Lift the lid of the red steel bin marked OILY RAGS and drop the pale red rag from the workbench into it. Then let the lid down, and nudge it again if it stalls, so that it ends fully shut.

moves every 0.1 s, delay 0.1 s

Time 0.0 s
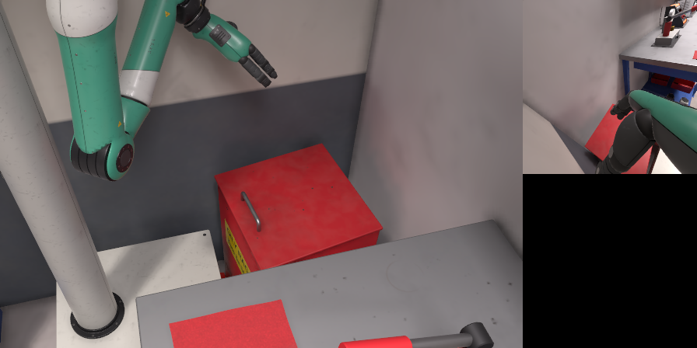C547 R491691530534577554563524426119t521486652i530630654m506630655

hold
Ri499500500m500498500
Ri497500500m500476498
Ri494500500m501446482
Ri493500499m502433454
Rm502451448
Rm502478462
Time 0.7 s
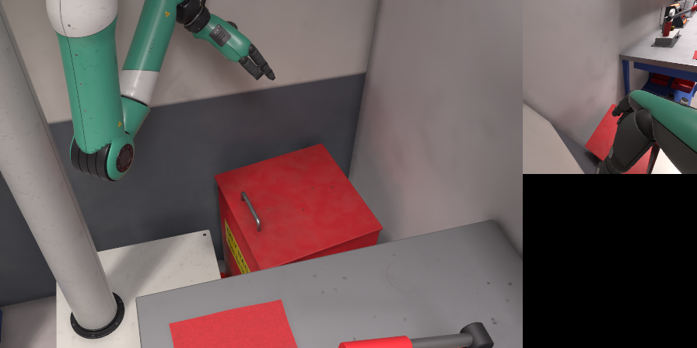C547 R491691530534577554563524426085t521486652i522626654m508557606

hold
Rm501498492
Ri499499500m500500494
R500506497498498500500t500506501i499494500m500500496
R499515493494496499500t500511501i500489500
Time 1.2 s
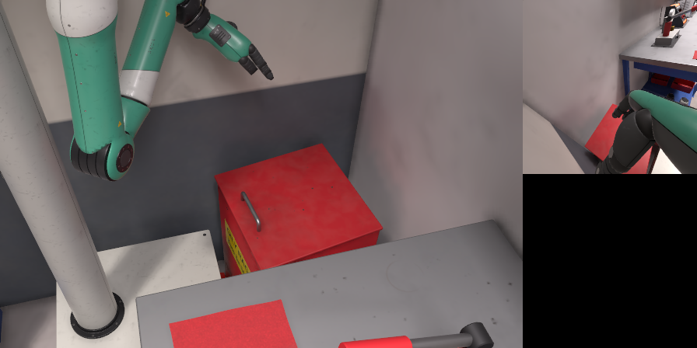C547 R491693529533579552564522427076t522490653i521618656m509554593

R499521490490493498500t500513501i500492499
R499525488487491498500t500513500i500495498
R499526487485490498500t500512500i500494499
R499525488485490497500t500513500i500489500
R499525489485490497500t500513500i500487500
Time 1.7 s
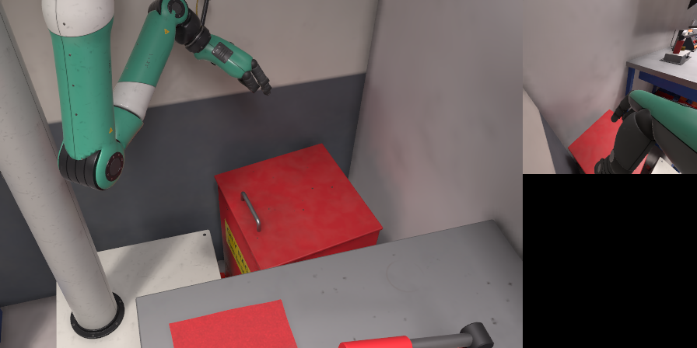C547 R491706522529588537576502435052t522508653i522607655m509554593

R498525489485490498500t500511500i500488500
R498524489486489498500t500510500i501488500
R498525489486489498500t500509500i501488500
R499525489486490498500t500509500i501489500
R499526490486490498500t500509500i500495500
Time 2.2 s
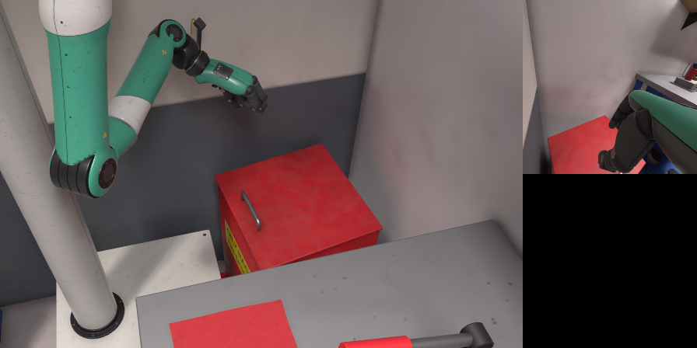C547 R490721515527595517587483454027t522524653i523588655m509554593

R498526490485489498500t500499500i499500500
R498526491485489498500t501506499i501492499m500500498
R498526491486490498500t500501500i500498500m500501500
R498525491486490498500t500504500m500500501
R498525492485490498500i500499500m500500501
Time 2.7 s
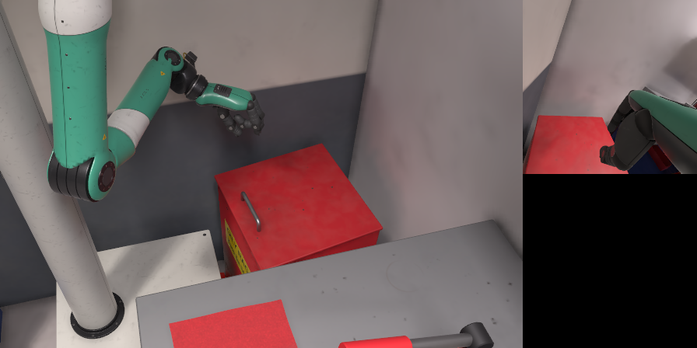C547 R489736509530595494593470480019t522529653i523583655m509555593

R497525494485490498500t501511498i502488498m500500497
R497525494485490498500t500502500i500501500m500500499
R497525494485490498500m500500501
R497525495485490498500t499496501
R497525495485490498500
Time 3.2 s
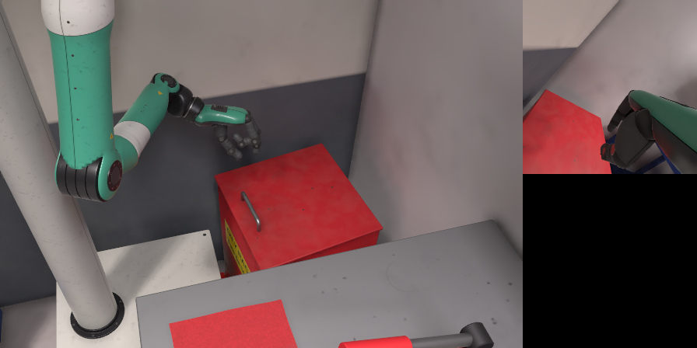C547 R488750505537589473593464508016t522532653i523584654m509554593

R497525495486491497500
R497526496486491497500
R497526495486491498500
R497525495488492499500
R498518497493495499500
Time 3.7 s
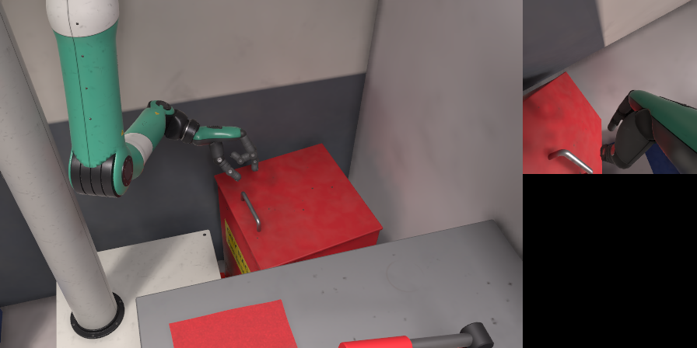C547 R486764501547577457587465534017t522532653i523584655m509554593

hold
R499501499500500501500
hold
hold
R499508498
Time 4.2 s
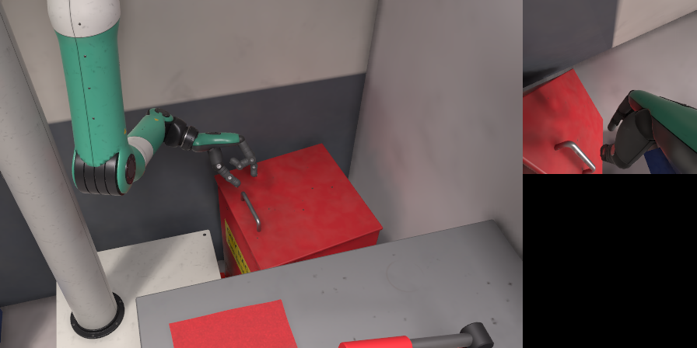C547 R486766501548576456587466536017t522532653i523584655m509554593

R498520494
R500530489500501500500
R504536486
R507533486
R509525487
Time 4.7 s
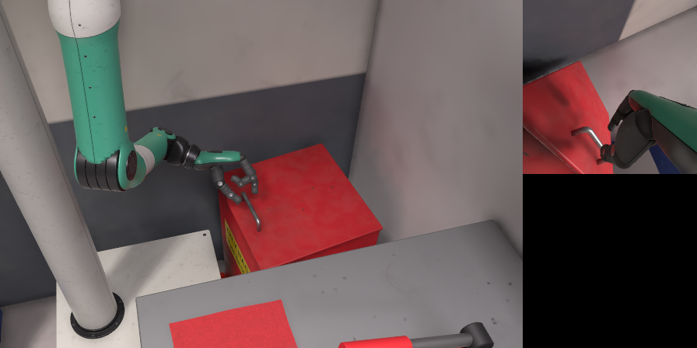C547 R487782495548576455587466535017t522532653i523584655m509554593

R509518490
R508514492
R505508495500500500500
R502503498
hold
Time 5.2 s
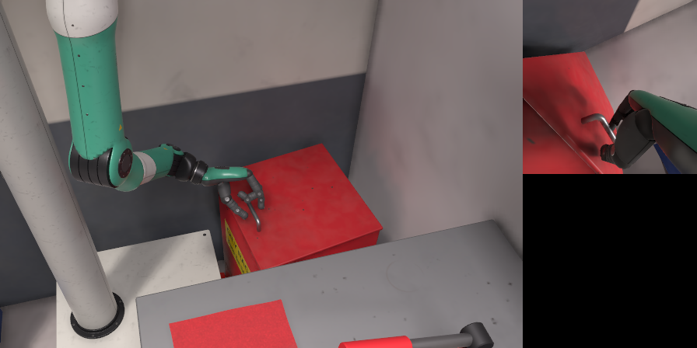C547 R491788491547576455587466535017t522532653i523584655m509554593

hold
Rt500501500
Rt500506500i500496500
hold
Ri500496500
Rt500504500i501496500
Rt500504500i501496500
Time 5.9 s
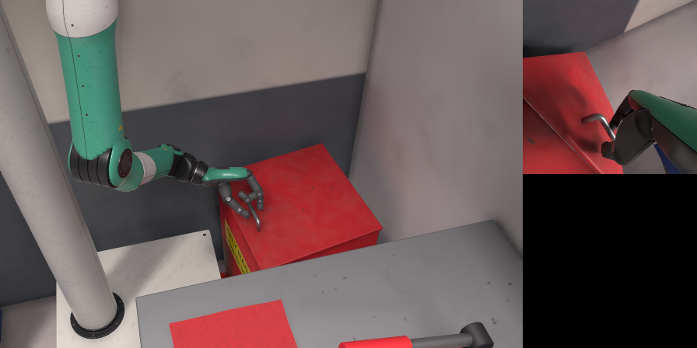C547 R491788491547576456587466535009t522538653i523580655m509554593

Ri500496500
Rt499504500i500496500
Rt499504500i500496500
Rt500504500i501496500
Rt500504500i500496500
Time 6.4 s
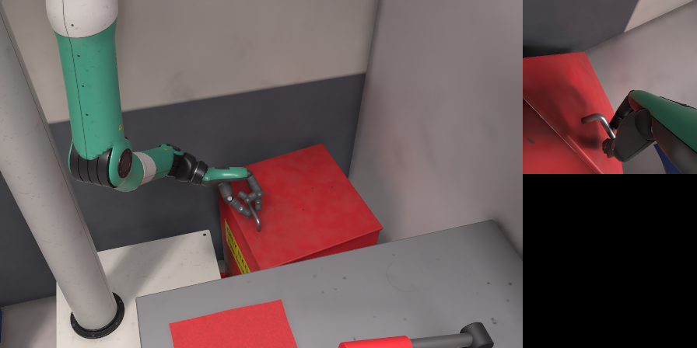C547 R491788491547576456587466535000t521544653i524574655m509554593

Rt500504500i500496500
Rt500499500i500496500
Rt500499500i501495500
Ri501495500
R501493501500500501500t500502499i500498500
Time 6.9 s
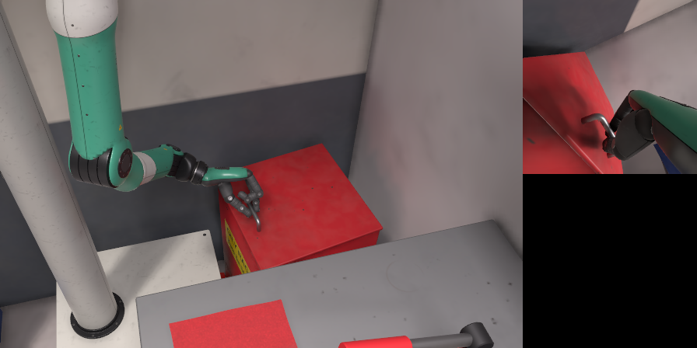C547 R491788491547576456587466535000t521544654i525567655m509554593

R503482501499500503500t501512497i501492497m500500498
R506469502497500506500t501523493i503483493m500499496
R510457505497500508500t502534487i505475488
R514451506496500509500t502534487i505475488m500500496
R518449508496500509500m500500496
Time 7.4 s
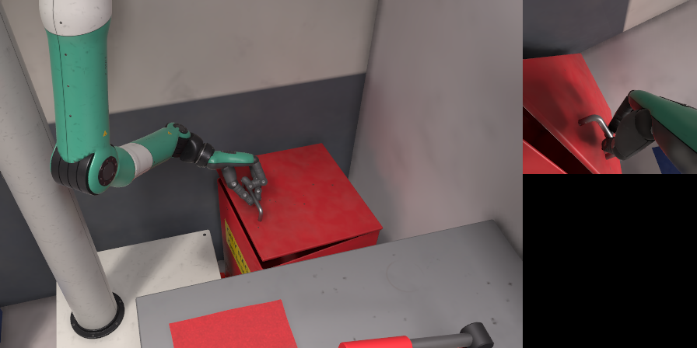C547 R494771492537579452591479536000t523544654i525565654m509554589

R522450510496500508500t502532487m500500496
R525452511496500508500m500500496
R528455512496499509500m500500496
R531456513497499509500
R534458514498500510500m500500496
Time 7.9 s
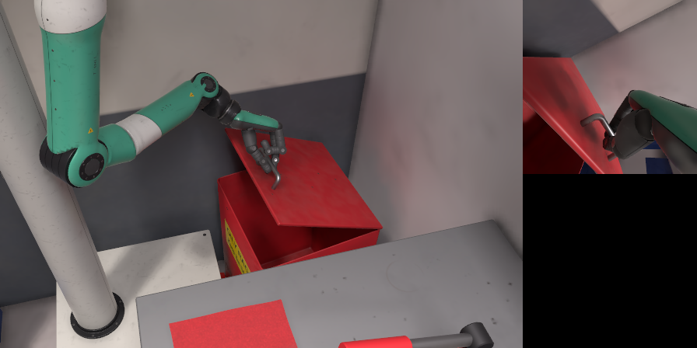C547 R507746497523581447593498537000t522548653i525563653m509554583

R536460515500500511500
R538463516501500511500
R541466516502501511500t502527489m500502498
R543469517502501511500
R545472518502501512500
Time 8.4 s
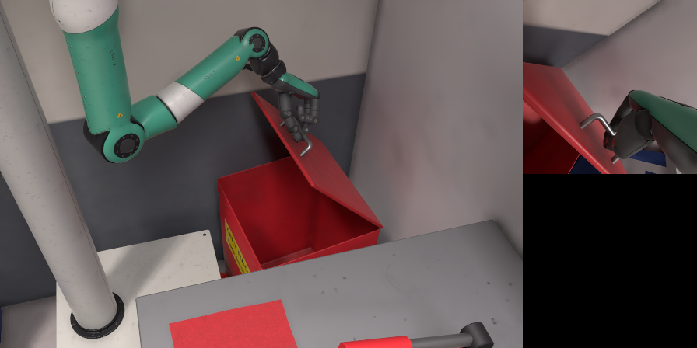C547 R527728505504585448592518536000t522549652i525563653m509556579

R547476518502501512500
R548479518501501511500
R542483516500501509500
R533488513499501507500t503526489
R521492508
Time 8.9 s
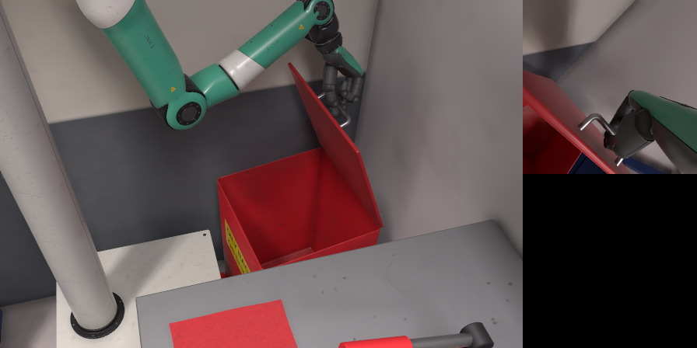C547 R549719514486584448587536534000t522550652i525563653m509556579

R510495503
R503496500501500500500
R502497500
Rt503524490i504478490
Rt501512496i502489496
Rt500499500i500499500
